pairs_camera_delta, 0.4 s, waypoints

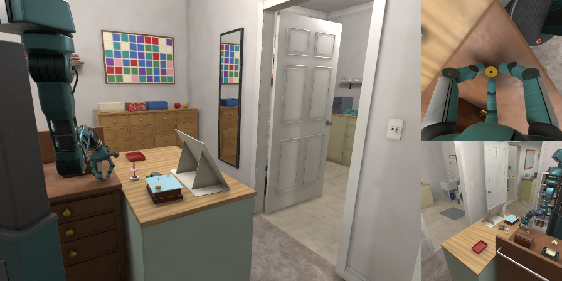R -543 181 1236, -1 97 23, -69 16 -71, 33, tips 0 -25 153, 21 12 152, -21 12 152. Base. Camera 545, 1 -97 -23

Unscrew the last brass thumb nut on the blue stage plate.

position x=+47 y=-36 z=-24 rotation rx=-0.5 ry=+6.4 rz=+1.3 grip=-1 thumb thumb_x=+0 thumb_y=+0 thumb_z=+0 index index_x=+0 index_y=+0 index_z=+0 middle middle_x=+0 middle_y=+0 middle_z=+0
